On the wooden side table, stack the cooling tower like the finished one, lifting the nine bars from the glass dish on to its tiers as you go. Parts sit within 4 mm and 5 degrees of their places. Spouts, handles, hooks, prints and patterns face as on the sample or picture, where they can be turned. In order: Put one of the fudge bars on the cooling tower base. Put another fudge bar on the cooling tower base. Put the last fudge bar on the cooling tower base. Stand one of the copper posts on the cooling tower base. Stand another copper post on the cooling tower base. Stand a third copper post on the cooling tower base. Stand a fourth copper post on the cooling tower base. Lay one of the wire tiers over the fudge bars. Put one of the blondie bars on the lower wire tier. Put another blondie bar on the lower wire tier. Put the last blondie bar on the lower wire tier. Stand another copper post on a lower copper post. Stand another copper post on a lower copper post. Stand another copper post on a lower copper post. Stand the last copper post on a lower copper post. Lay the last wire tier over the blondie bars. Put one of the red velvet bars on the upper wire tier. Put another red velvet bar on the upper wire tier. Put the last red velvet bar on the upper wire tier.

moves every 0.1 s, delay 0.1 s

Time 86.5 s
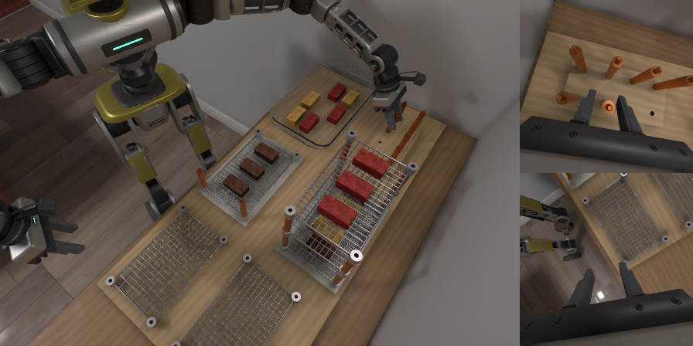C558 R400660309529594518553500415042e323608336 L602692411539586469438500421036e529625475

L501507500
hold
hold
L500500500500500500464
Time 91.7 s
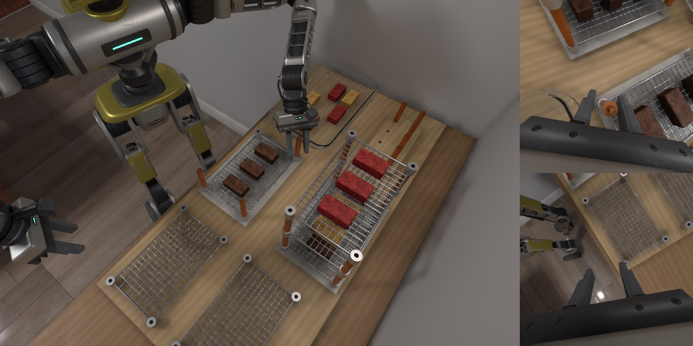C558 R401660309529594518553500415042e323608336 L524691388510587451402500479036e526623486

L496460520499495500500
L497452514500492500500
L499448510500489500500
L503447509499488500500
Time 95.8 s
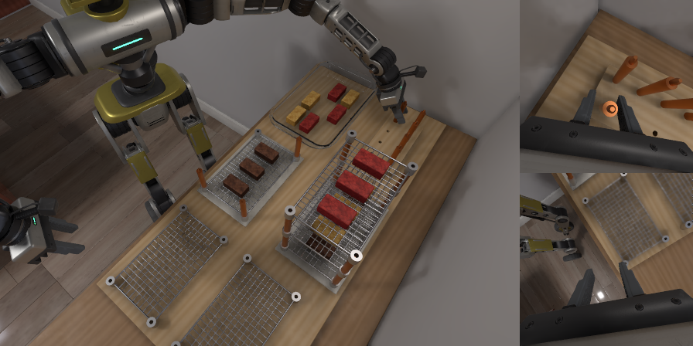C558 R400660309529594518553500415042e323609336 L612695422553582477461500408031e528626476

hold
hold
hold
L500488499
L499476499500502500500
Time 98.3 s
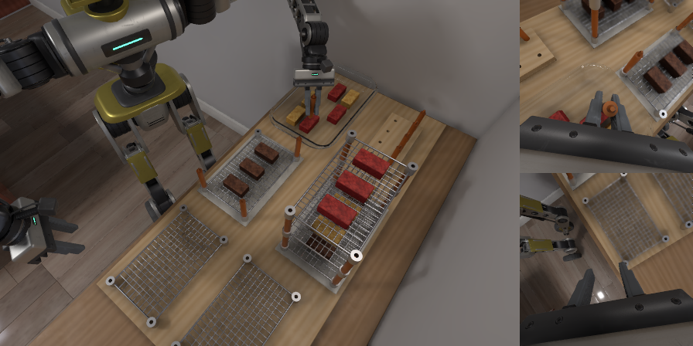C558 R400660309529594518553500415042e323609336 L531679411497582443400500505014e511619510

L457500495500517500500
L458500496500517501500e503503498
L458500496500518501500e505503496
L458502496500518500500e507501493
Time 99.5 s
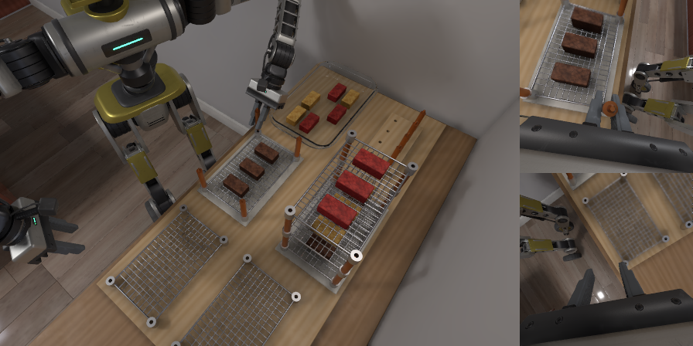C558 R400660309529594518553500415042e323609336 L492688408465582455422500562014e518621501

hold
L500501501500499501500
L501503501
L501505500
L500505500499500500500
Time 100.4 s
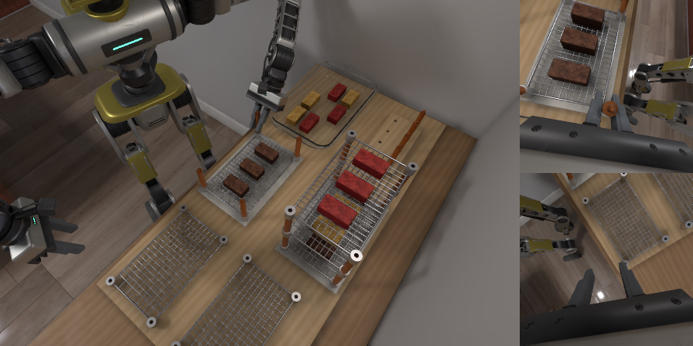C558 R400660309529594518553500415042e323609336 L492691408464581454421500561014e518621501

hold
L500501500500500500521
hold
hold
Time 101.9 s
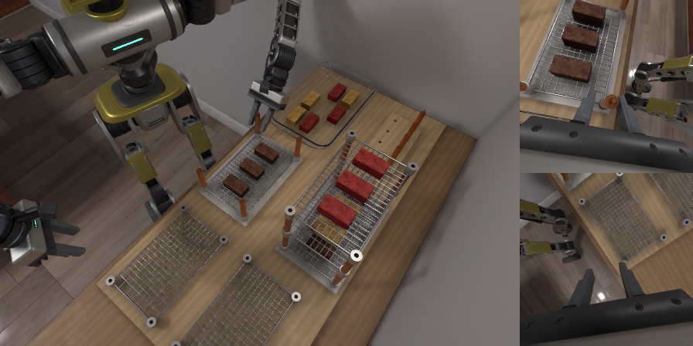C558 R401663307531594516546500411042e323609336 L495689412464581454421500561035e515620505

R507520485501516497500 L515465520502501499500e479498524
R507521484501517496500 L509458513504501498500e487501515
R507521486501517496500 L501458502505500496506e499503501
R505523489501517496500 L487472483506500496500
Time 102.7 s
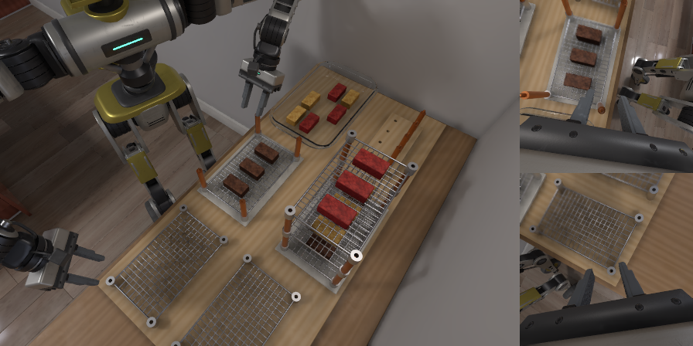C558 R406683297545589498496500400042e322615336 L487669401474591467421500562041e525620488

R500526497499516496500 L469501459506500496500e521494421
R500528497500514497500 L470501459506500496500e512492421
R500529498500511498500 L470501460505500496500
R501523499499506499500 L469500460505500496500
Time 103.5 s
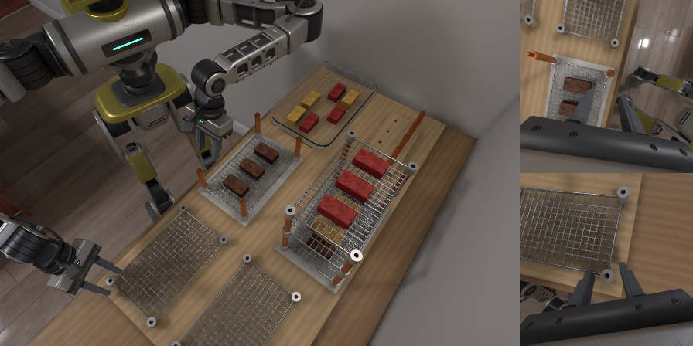C558 R406701296548587486473500404042e324620335 L461669368487598483421500562041e524615429

L470508461505501496500
L472518464505501496500
L476528469505500496500
L482538477505500496500e468515471
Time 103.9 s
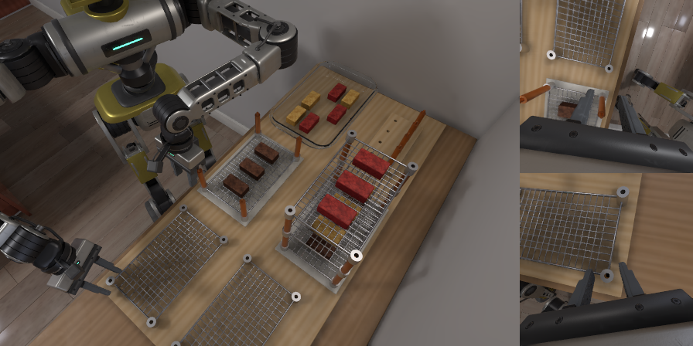C558 R406701296548587486473500404042e324620335 L447677350494600493421499562041e504617402

L488545484505500496500e470518477
L493546491504500496500
L497542496503501497500
L499532499
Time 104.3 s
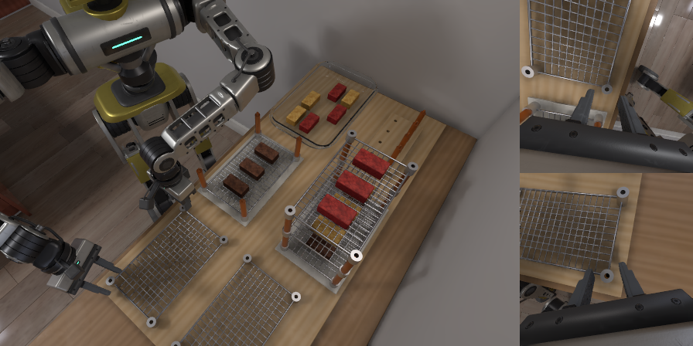C558 R406701296548587486473500404042e324619335 L443696345500600501421500562041e493625395

L500521500
L501511501
hold
hold
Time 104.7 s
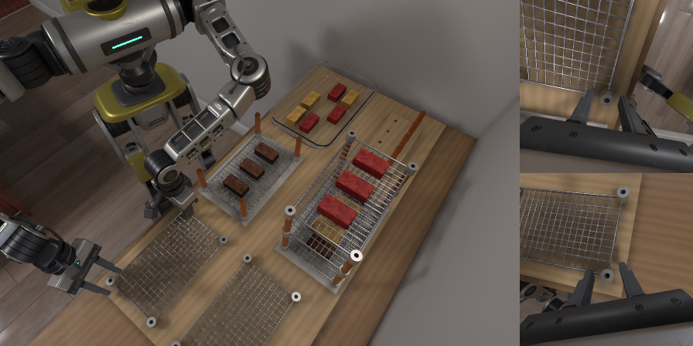C558 R406701296548587486473500404042e324619335 L443702346500600500422500562041e492628395

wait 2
R500500500500500500460 L499499500500499500460
R500500500500500500460 L499499500500499500460
R500500500500500500460 L499500500500500500467
R500500500500500500480
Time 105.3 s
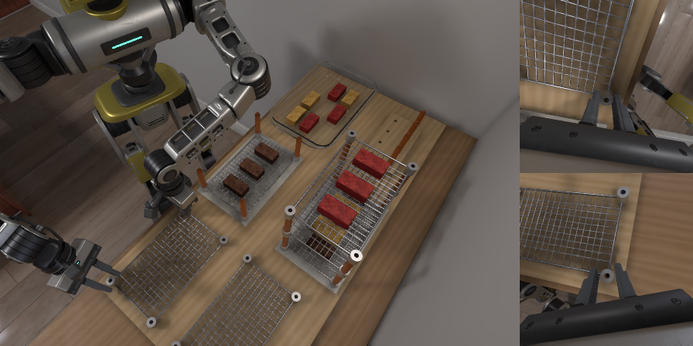C558 R406701296548587486473500404020e324619335 L443702346500600500421500561021e492628395

R500498500 L500498500
R500488500 L500489500
R500476500 L500477500
R500466500 L500467501
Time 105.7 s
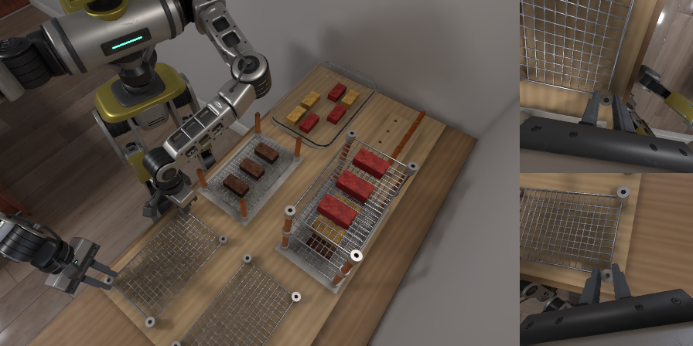C558 R406695296548587486473500404020e322618336 L443697345500600500421500561021e493626395

R500461500 L500461501
R500458500 L500458500
R500458500 L501458501
R504460504 L504460504
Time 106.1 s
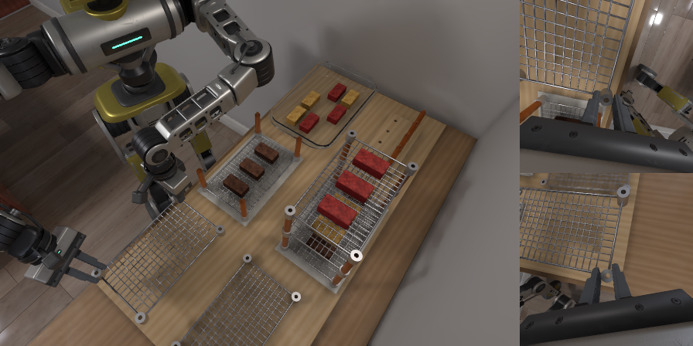C558 R406677296548587486473500404020e318615339 L443679346500600500421500561021e494616396

R508463510 L508463510
R515471520 L516472520
R522481529e506490497 L522482529
R527491534e511488494 L526491535
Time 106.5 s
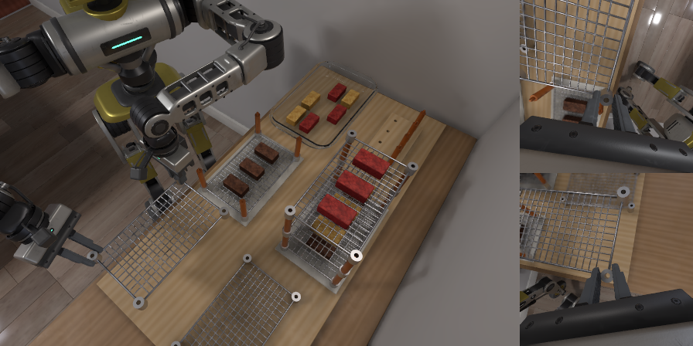C558 R412665305548587486472500404020e319611338 L449666354500600500421500562021e503610402

R528498535 L528497536
R528500536 L528500536
R528500536 L527500537
R528500536 L527500537e525497538
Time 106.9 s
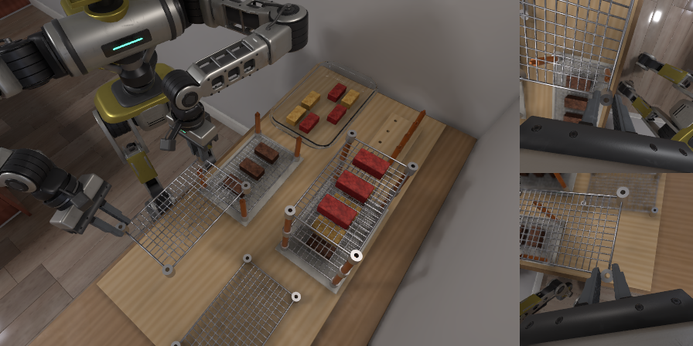C558 R425664320548587486472500404020e328607334 L462665370499600500421500561021e517610417

R528501536 L528500537
R528501536e535486489 L528500537
R528500536 L528500537
R528500536 L528500536
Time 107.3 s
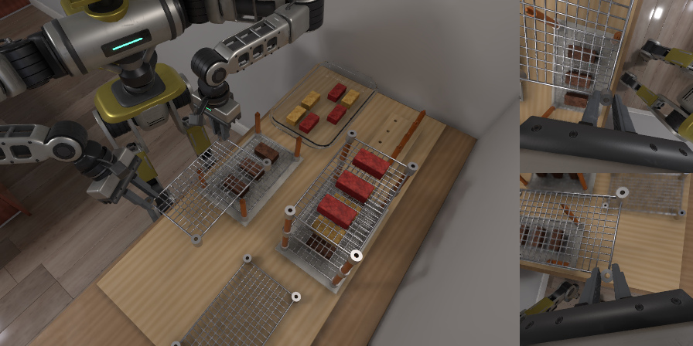C558 R436664334548587486472500404020e338603330 L473665384499600500421499561021e524610432

R528501536 L528500536
R528501536 L528501536
R527502536e548492500 L527501536
R525504533e545494502 L525503533501500498500
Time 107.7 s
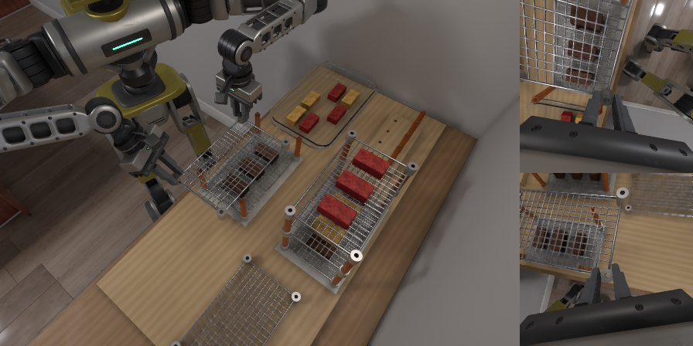C558 R450664352548587486472500404020e363598327 L487666402499600500421499562021e530613460

R522506528e539497503 L522505528
R516508520 L515507520
R510509512 L509508512
R504506505 L504505505
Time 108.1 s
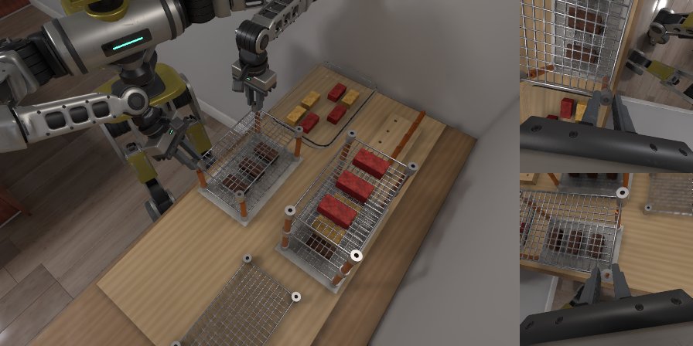C558 R458667361548587486473500404020e376598328 L494669411500600501421500562021e529616474

R501502502
L500500500499500500500
hold
R500500500
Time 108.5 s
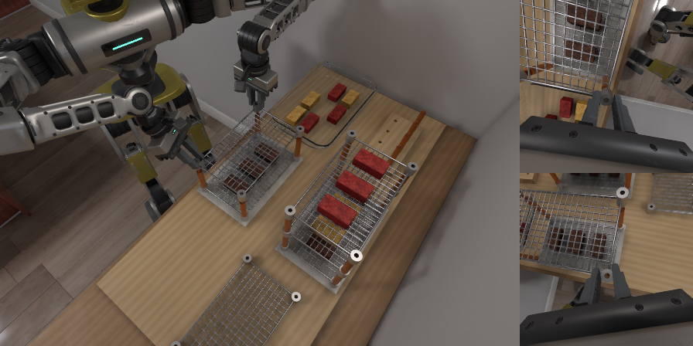C558 R458668362548587486473500404020e377598328 L494669412500600500421500562021e529616475

hold
R500503500500500499500 L501502499
R500505500 L501504499499501499500
R500505500 L501505499
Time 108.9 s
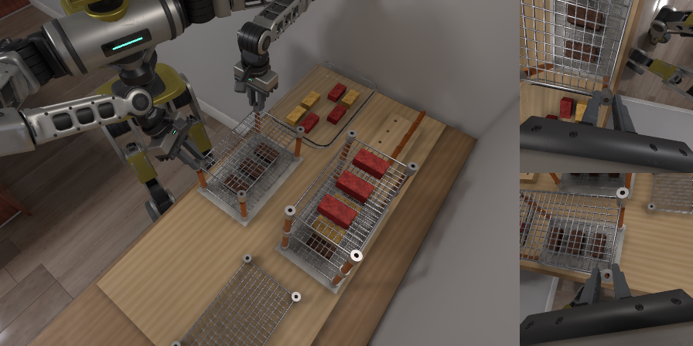C558 R458669362548586486473500404020e377598327 L495670411501600500421500562021e529616475

R500505500500500500500 L500505499
R500505500 L500505500
R500506500 L500505500
R500506500 L500505500
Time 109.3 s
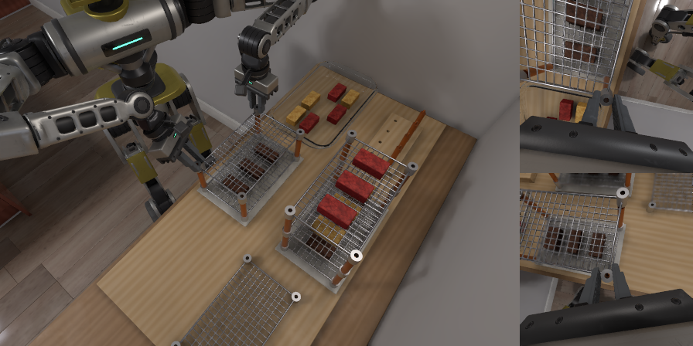C558 R458672362549586486472500404020e378601327 L495673411501600500422501562021e529617475

R500505500 L500505500499500500500
R500503500 L500503500
hold
hold
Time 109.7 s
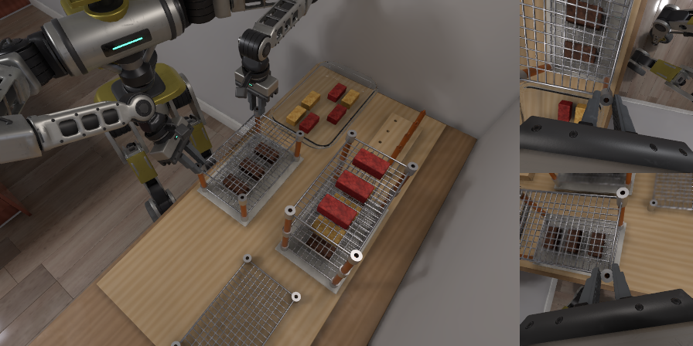C558 R458673362549586486473500404020e378602327 L495674411501600500422501562021e529617475

R500501500500500500516 L500500499500500500515
hold
L500500500
hold
hold
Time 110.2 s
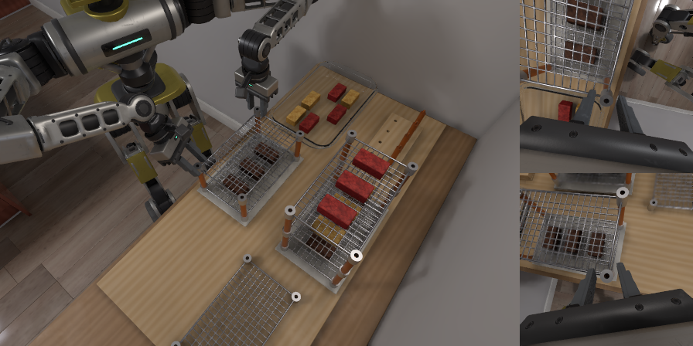C558 R458673362549586486473500404036e378602327 L495674411501600500422501562036e529617475

hold
R499487498500501500500 L502488501
R497475493500502500500 L507478503
R491477476500507500500e476485500 L522484511
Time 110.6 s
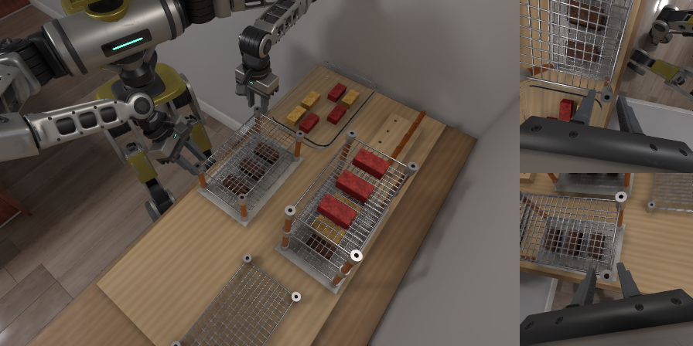C558 R457668360549586485471500404036e376599327 L496669412501600499422501562036e529616476

R486484458500512500500e468491499 L538497519500500500508
R483492450500515500500e466499498 L546507523
R482498447500515500500e468504498 L546514523
R481501446500515501500e471505499 L546516522
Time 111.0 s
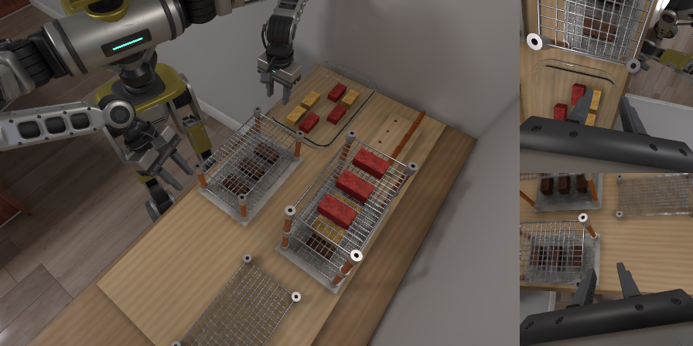C558 R450664340545586476452500412036e361598327 L515671421500600499421501562044e523619493

R481501446500516501500e475505500 L546516522
R481501447500516500500e477507500 L546516523
R481501447500515500500e481505501 L546516523
R481502447500515500500 L546517522
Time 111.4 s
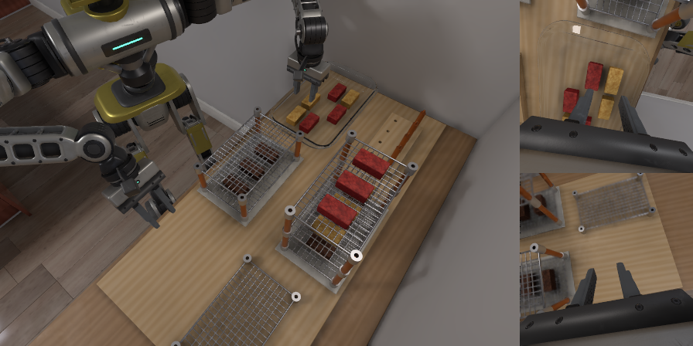C558 R441664316537587467433500426036e351600327 L536678431500600500421500562044e518620501

R481501447499515500500 L546516522
R481501448500516501500 L546516522
R482501450500515500500 L546516522
R485500459499512500500 L546516522501500500500
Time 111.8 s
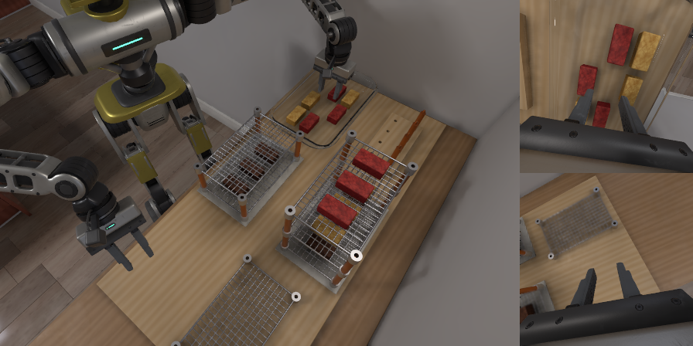C558 R432665293528587459417500444036e347603327 L556686440500600500421500562044e518620501

R488500469499509500500e501499500 L544515521
R494500483500505500500 L538513518
L529510513
L516506506
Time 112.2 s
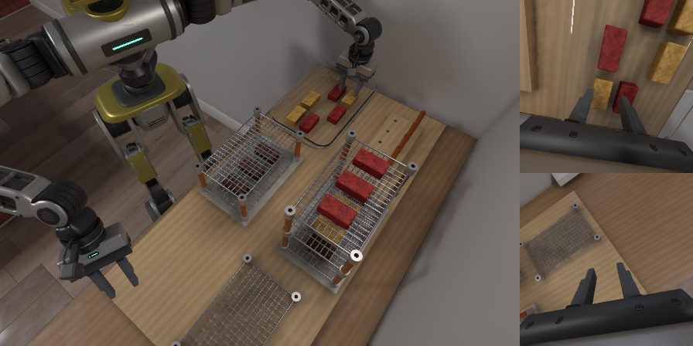C558 R429665284525587457413500451036e347603327 L572691448500600501421499562044e521620497

hold
L500500500
hold
R500500500 L500501500
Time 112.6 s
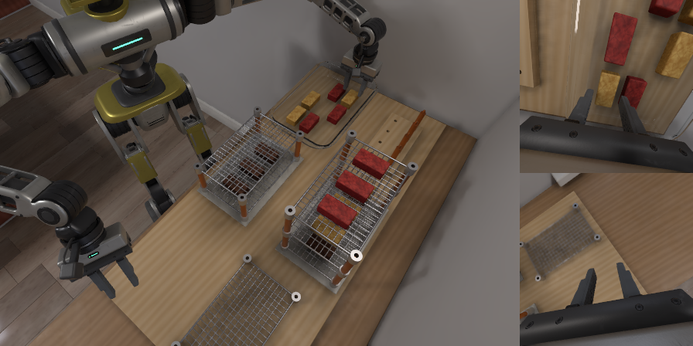C558 R429665285525587456413500451036e347603327 L575692449500600501421500562044e522621495

L500507499
L500513500499500500500
L500516500
L500516500
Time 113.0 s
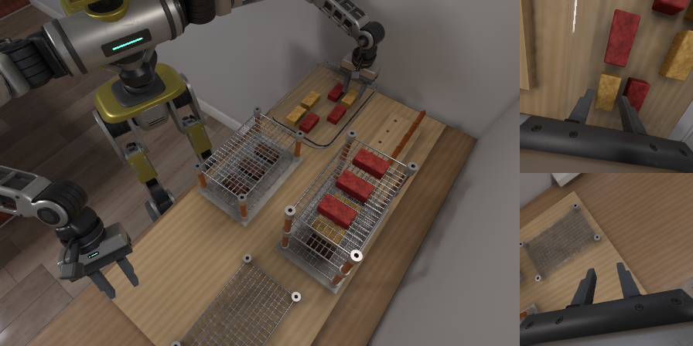C558 R429665285525587456413500451036e347603327 L575697449500600500422500562044e522621494

L500515500
L500512500
L500507500
hold
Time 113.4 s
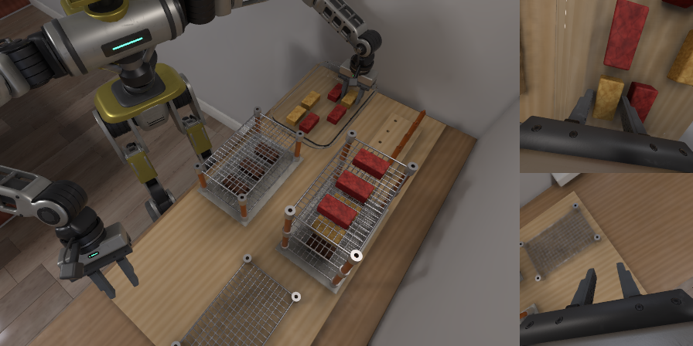C558 R429665285525587456413500451036e347603327 L575702449500600500421500562044e523622493

hold
L500500500500500500497
hold
hold
L500500500500500500497
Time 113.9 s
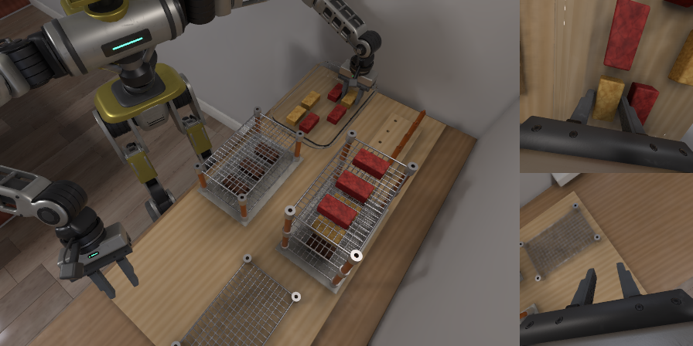C558 R429665284525587456413500451036e347603327 L575702449500600500421500562041e523622493

hold
L500500500500500500497
hold
L500500500500500500497
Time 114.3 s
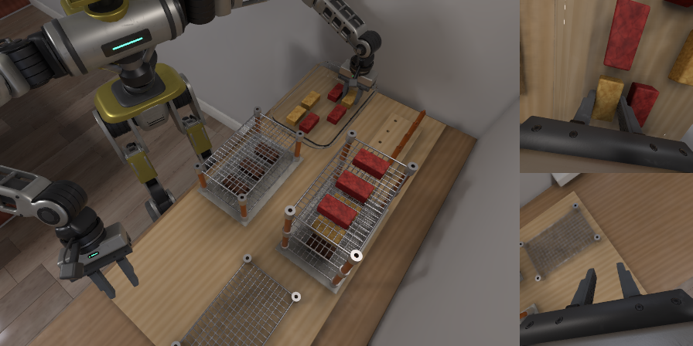C558 R429665284525587456413500451036e347603327 L575702449500600500421500562035e523622493

hold
hold
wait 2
L500500500500500500497
L500500500500500500496
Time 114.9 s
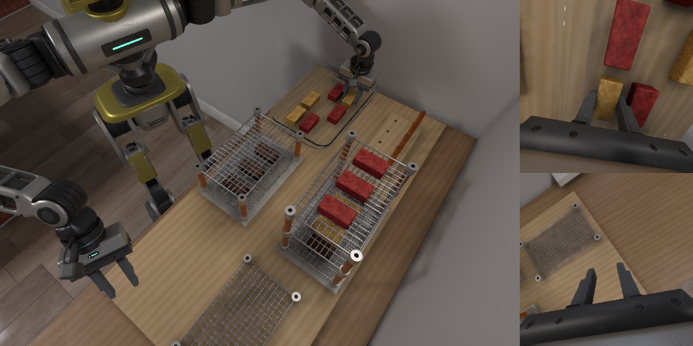C558 R429665284525587456413500451036e347603327 L575702449500600500421500562032e523622493

hold
hold
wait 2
L500487500
L499473499500499500500
